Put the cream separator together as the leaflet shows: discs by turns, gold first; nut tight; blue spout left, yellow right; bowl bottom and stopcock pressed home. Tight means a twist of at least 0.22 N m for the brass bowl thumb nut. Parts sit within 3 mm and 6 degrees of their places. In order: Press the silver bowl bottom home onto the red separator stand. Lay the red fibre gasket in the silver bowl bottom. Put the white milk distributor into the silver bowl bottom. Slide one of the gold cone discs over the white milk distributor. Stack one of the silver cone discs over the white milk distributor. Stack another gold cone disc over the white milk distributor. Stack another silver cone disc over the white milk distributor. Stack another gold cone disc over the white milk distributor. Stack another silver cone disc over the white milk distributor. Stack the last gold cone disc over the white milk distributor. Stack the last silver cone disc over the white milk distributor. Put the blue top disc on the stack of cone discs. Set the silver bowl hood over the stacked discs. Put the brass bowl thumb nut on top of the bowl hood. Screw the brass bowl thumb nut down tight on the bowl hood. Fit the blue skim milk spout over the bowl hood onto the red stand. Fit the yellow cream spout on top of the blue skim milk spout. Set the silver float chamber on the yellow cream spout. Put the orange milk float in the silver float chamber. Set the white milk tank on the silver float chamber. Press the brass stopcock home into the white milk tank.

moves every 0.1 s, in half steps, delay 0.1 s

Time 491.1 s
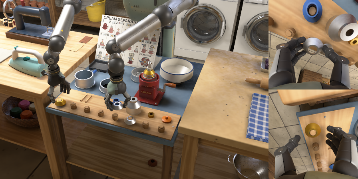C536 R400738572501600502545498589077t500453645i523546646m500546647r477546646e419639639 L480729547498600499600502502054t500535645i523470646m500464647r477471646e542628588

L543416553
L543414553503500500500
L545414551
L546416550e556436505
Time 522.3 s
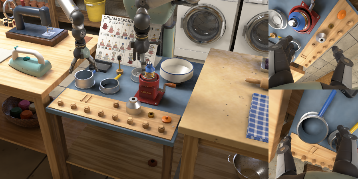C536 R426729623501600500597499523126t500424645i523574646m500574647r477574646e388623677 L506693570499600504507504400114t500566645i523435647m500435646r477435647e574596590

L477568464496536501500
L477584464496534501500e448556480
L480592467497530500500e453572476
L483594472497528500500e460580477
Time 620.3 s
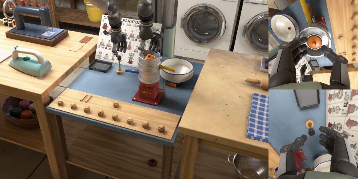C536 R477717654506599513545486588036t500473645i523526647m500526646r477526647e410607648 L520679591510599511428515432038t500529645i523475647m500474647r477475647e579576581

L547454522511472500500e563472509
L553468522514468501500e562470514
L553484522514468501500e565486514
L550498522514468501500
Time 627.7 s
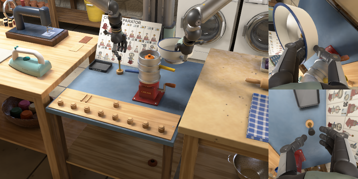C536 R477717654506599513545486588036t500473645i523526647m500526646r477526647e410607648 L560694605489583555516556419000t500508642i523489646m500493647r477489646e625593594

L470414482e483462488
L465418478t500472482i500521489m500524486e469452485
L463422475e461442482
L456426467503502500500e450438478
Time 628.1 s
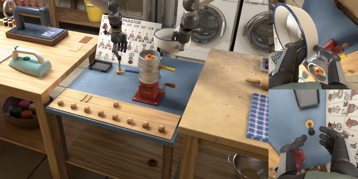C536 R477717654506599513545486588036t500473645i523526647m500526646r477526647e410607648 L554676600489583555515556419000t500509642i523489646m500493647r477489646e620583592

L450438461e439454475
L442448458503502500500e429464473
L435460454e416458474
L434474449503502500500e406464475
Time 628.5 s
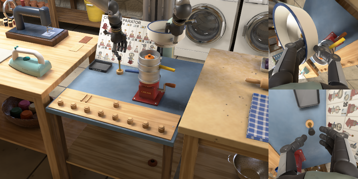C536 R477717654506599513545486588036t500473645i523526647m500526646r477526647e410607648 L542664591491582556514557419000t500509642i523489646m500493647r477489646e606573587

L431482447
L431494449501502501500
L432502451501502501500
L442506455t500472483m500525485r500522488
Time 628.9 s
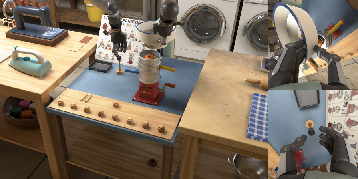C536 R477717654506599513545486588036t500473645i523526647m500526646r477526647e410607648 L529661580491582556513557419000t500509642i523489646m500493647r477489646e591570583

L453508464
L467504476501502501500
L478502485
L490498495
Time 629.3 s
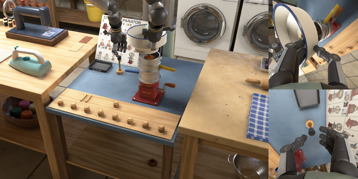C536 R477717654506599513545486588036t500473645i523526647m500526646r477526647e410607648 L517663571492582556512557419000t500509642i523489646m500493647r477489646e572572582

hold
L501496504
hold
L504498502503500500500
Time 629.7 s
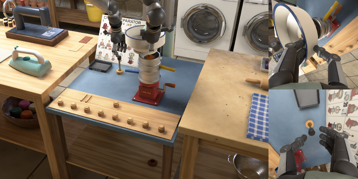C536 R477717654506599513545486588036t500473645i523526647m500526646r477526647e410607648 L516663570492582556511557418000t500509642i523489646m500493647r477489646e571572582

L516504494507500502500t500473484
L529510487511500500500
L530520486511500500500
L524528488
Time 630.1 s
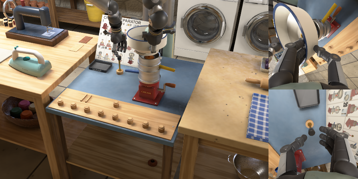C536 R477717654506599513545486588036t500473645i523526647m500526646r477526647e410607648 L520665567492580560511560421000t500509642i523489646m500493647r477489646e567574582

L516528496
L506522503503500500500
L501512507
hold
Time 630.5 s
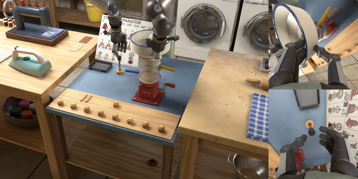C536 R477717654506599513545486588036t500473645i523526647m500526646r477526647e410607648 L523671566491579561511562422000t500509642i523489646m500493647r477489646e566578582

hold
L501496504
R500504503 L501498504500500500500t500479489i500517492m500520489r500517492
R501536501 Lt500493497i500506498m500507497r500506498
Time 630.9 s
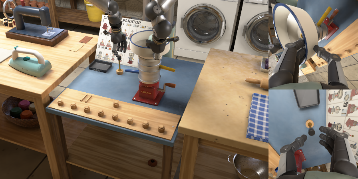C536 R477718654506599513544486588036t500473645i523526647m500526646r477526647e410607648 L522671566492579561511561422000t500509642i523489646m500493647r477489646e566578582

R500568500e507556513 L503500506t500501500i500499500m500499500r500499500
R500578500e505570523
R499574501 Lt500501500
R500564503 Li500500499m500500499r500500499
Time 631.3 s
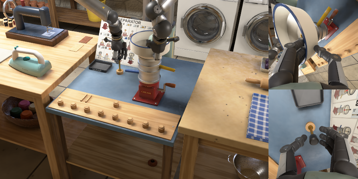C536 R477733654506599513545486588036t500473645i523526647m500526646r477526647e411620652 L523672566492579561511562422002t500510642i523487647m500491647r477487647e566578582

R500558503 Lt500503500i500498499m500498499r500498499
R501542501e506536516 Lt500509501i500494499m500492499r500493499
R501530501e501536521 Lt500516502i500489500m500484499r500489500
R500516503e498522515 Lt500517502i500489500r500490500
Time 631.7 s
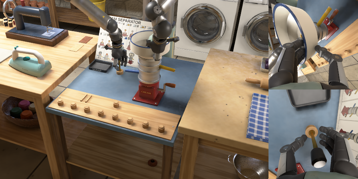C536 R477744654506599513545486588036t500473645i523526647m500526646r477526647e413628655 L523672566491579561511562422017t500518643i523481646m500483646r477481646e566578582

R499504501 Lt500510502i500494501m500491501r500494501
Lt500503501m500497501
hold
hold
hold
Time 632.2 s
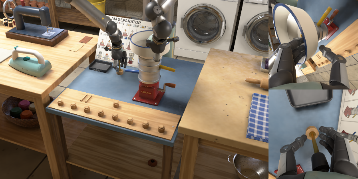C536 R477744654506599512545486588036t500473645i523526647m500526646r477526647e413629656 L523672566492579561511562422034t500526645i523475647m500475647r477475647e566578582

hold
L503500506
hold
hold
hold
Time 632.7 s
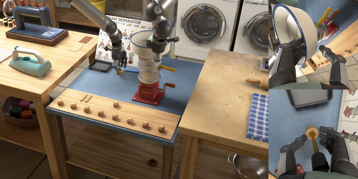C536 R477744654506599512545486588036t500473645i523526647m500526646r477526647e413629656 L523672566492579561511562422034t500526645i523475647m500475647r477475647e567578582

Rt500503500i500496500m500497500r500497500 L500480503
Rt500505500i500495500m500495500r500495500 L500460503
Ri500494500r500495500 L501436504
Rt500504500i500494500m500495500r500495500 L510424505496500498500e512436513
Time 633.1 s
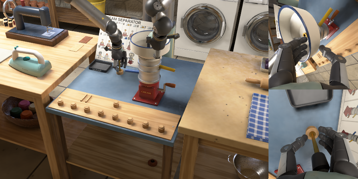C536 R477744654506599513545486588028t500476645i523521647m500522646r477522647e413629656 L523664566491579561511562422034t500526645i523475647m500475647r477475647e567573582

Rt500504500i500494500m500495500r500495500 L533436500485500498500e550432513
Rt500504500i500494500r500495500 L557458496475500496500
Rt500504500i500494500m500495500r500495500 L568482494466500496500
Rt500504500i500494500m500495500r500495500 L570508493466500496500
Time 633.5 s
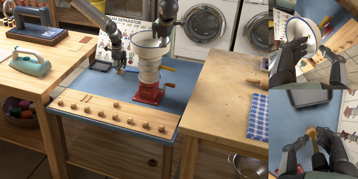C536 R477744654507599512545486588019t500480645i523514647m500517646r477516647e413629656 L533655565493588546513547412034t500526645i523475647m500475647r477475647e585561586

Rt500504500i500494500m500495500r500495500 L568528491466500496500
Rt500504500i500494500m500495500r500495500 L564544492466500493500
Rt500504500i500494500m500495500r500495500 L562556494466500493500e573530511
Rt500504500i500495499m500495500r500495500 L562564494466500496500e575548510
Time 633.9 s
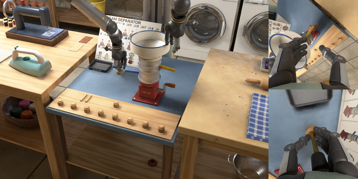C536 R477744654506599512545486588009t500485645i523508647m500511647r477510647e413629656 L547664562497597522514523404034t500526645i523475647m500475647r477475647e604563589

Rt500504500m500495500r500495500 L558566495469500496500e568552511
Rt500501500m500499500r500499500 L551562496473500495500e552552509
Rt500505498i500497499m500497498r500498499 L538548497480500496500e537546507
Rt500509496i500495498m500494497r500497498 L523528498487500498500e521526505
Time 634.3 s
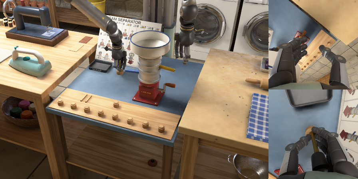C536 R477744654506599512545486588007t500486645i523504646m500511647r477507647e413629656 L559677560499600504515504401034t500526645i523475647m500475647r477475647e617574591

Rt500512494i500494497m500492496r500495497 L511514500493500498500
Rt500510495i500496498
Rt500510496i500497499m500490496r500497499
hold
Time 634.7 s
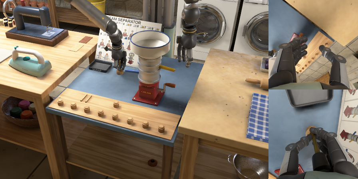C536 R477744653506599512545486588005t500488644i523499644m500511647r477502644e413629656 L560680559500600500515500401034t500526645i523475647m500475647r477475647e618575592

hold
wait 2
R500498506 L497498503
hold
hold
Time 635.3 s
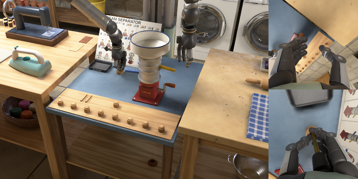C536 R477744654506599512545486588005t500488644i523498644m500511647r477501644e413629656 L560680559500600501515501401034t500526645i523475647m500475647r477475647e618575592

hold
R501486504
R500470503
R501456501
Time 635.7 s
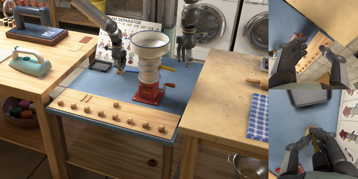C536 R477741654506599512545486588005t500488644i523498644m500511647r477501644e412628656 L560680559500600501515501401034t500526645i523475647m500475647r477475647e618575592

R503448497
R509436486
R516428477
R521424470
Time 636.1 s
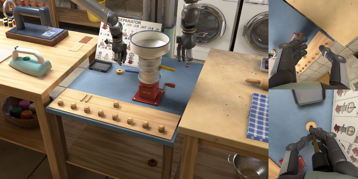C536 R479728651507599512545486588005t500489644i523498644m500511647r477501644e411621653 L560679559500600501515501401034t500526645i523475647m500475647r477475647e618575592

R521422470
R522422471e511448468
R522422471
R521418470m500488496
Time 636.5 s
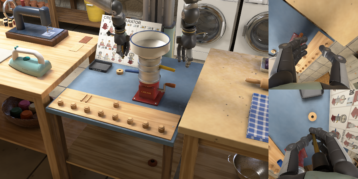C536 R484711644506599512545486588005t500489644i523498644m500511647r477501644e413610646 L560680559500600501515501401034t500526645i523475647m500475647r477475647e618575592

R519420471e515446475
R521422470e519424471
R521420470e524420473
R522420471e523418478
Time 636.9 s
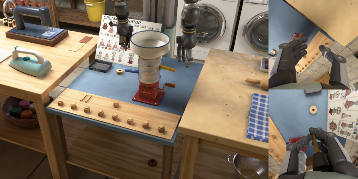C536 R488693637506599512544486589005t500489644i523498644m500511647r477501644e417595640 L560680559500600501515501401034t500526645i523475647m500475647r477475647e618575592

R522420471e523416484
R521420470e523424490
R521422472e523428495
R519418471e520420501
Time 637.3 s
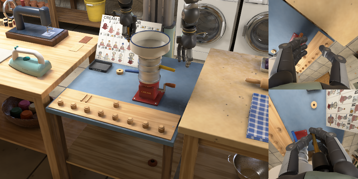C536 R493676630506599512544486588005t500489644i523498644m500511647r477501644e423578637 L560680559500600501515501401034t500526645i523475647m500475647r477475647e618575592

R519420471e520430504
R521420470e520444504
R521422470e520452504
R522424468e528440507
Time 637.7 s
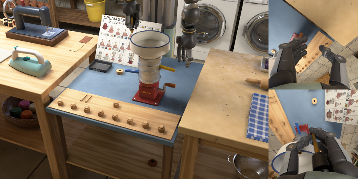C536 R498659623506599513544486589005t500489644i523498644m500511647r477501644e427564638 L560680559500600501515501401034t500526645i523475647m500475647r477475647e618575592

R528426463e538432508
R533438456e545448502
R536448448e550468492
R542468439e559484484
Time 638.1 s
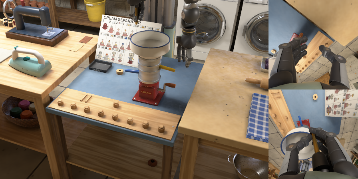C536 R505645613506599513544486588005t500489644i523498644m500511647r477501644e437553639 L560679559500600501515501401034t500526645i523475647m500475647r477475647e618575592

R545488434t500508497m500487495r500499500
R545510434
R542524439
R536530450
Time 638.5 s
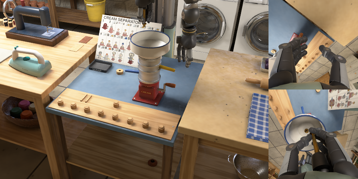C536 R515646598506599514544485588005t500488644i523498644m500511647r477501644e453554633 L560680559500600501515501401034t500526645i523475647m500475647r477475647e618575592

R527530464
R518524475
R510516485
R504508493
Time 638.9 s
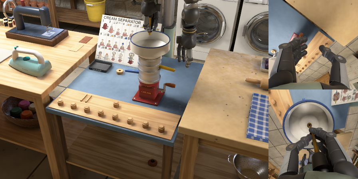C536 R520652591506599513544485588005t500488644i523498644m500511647r477500644e461558630 L560680559500600501515501401034t500526645i523475647m500475647r477475647e618575592

hold
hold
R498498504499500499500
hold
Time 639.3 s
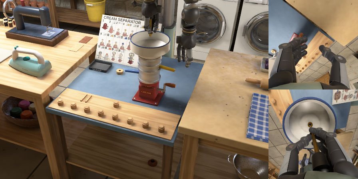C536 R520652591506599513544486589005t500488644i523498644m500511647r477500644e461559630 L560680559500600501515501401034t500526645i523475647m500475647r477475647e618575592

hold
R498516504499500501500
R498536504
R498554504499500501500
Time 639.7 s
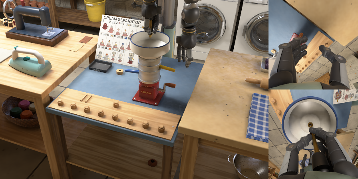C536 R520656591506599512544487589005t500488644i523498644m500511647r477500644e461561629 L560680559500600501515501401034t500526645i523475647m500475647r477475647e618575592

R500564503
R498568504
R497564503
R497552503
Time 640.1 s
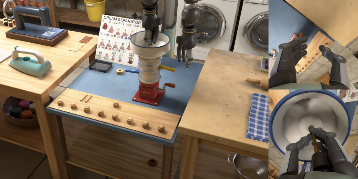C536 R520669591505599512544487589005t500488644i523498644m500511647r477500644e462568627 L560680559500600501515501401034t500526645i523475647m500475647r477475647e618575592

R498538504
R498524504
R498516504
R500514503
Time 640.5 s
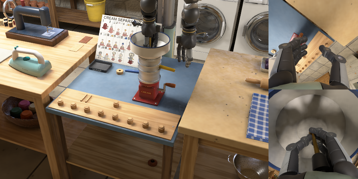C536 R520677591505599512545487589005t500489644i523498644m500511647r477500644e462574626 L560679559500600501515501401034t500526645i523475647m500475647r477475647e618575592

R500516503e511508498
R498514504t500511495i500499500m500490497
hold
hold
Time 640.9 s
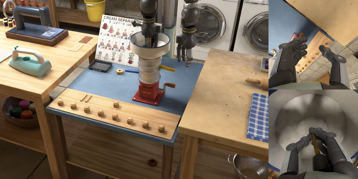C536 R520677591506599511545487589004t500490644i523497644m500511647r477500644e463574625 L560679559500600500515500401034t500526645i523475647m500475647r477475647e618575591

hold
R498518504
R498522504
R500524506
R498526504
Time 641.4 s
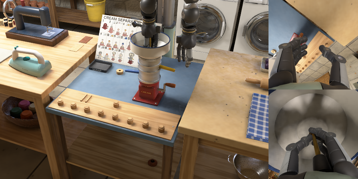C536 R520678591506599511545487589005t500490643i523497644m500512646r477500644e463574625 L560679559500600500515500401034t500526645i523475647m500475647r477475647e618575591

R498526504501500501500
hold
hold
R500516506t500505498m500494499
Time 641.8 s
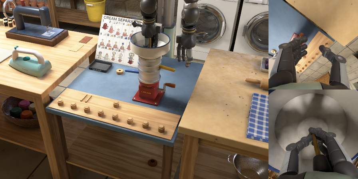C536 R520678591505599511545488589005t500490643i523497644m500512646r477500644e463574625 L560679559500600500515500401034t500526645i523475647m500475647r477475647e617575591

R500506506t500499500m500499500
R500496506i500501500m500501500r500501500
R500488506
Rt500499500i500502500m500501500r500502500
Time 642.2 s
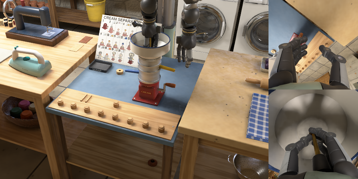C536 R520677591505599512545487589008t500488644i523497643m500514647r477501644e463573626 L560680559500600501515501401034t500526645i523475647m500475647r477475647e618575591

R497492506i500502500m500501500r500502500
Rt500495500i500506501m500505500r500506501
Rt500489500i500515502m500508500r500515502
Rt500486501i500521503m500511500r500518502
